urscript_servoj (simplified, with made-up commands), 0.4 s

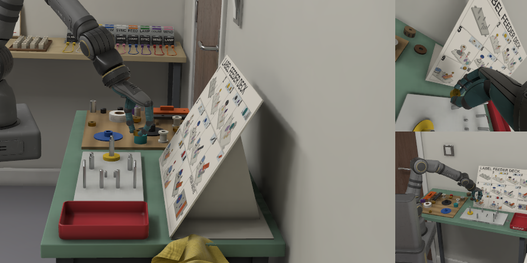R joints 23 14 -34 112 32 22 -31, 359 -361 95, 0 0 -100, 68 -74 0, 14, tips 13 24 105, 20 51 106, 5 50 106. Torso joints 511. Base. Camera -42 -1750 541, 35 89 -29, 93 -35 5
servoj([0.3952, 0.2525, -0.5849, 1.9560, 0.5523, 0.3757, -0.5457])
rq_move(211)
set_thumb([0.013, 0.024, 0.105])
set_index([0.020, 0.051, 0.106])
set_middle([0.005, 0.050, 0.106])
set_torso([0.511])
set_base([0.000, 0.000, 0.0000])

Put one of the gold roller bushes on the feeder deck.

servoj([0.6476, 0.3711, -0.6258, 1.7942, 0.7356, 0.4957, -0.7475])
rq_move(254)
set_thumb([0.014, 0.035, 0.102])
set_index([0.019, 0.044, 0.103])
set_middle([0.005, 0.045, 0.104])
set_base([0.000, 0.000, 0.0004])
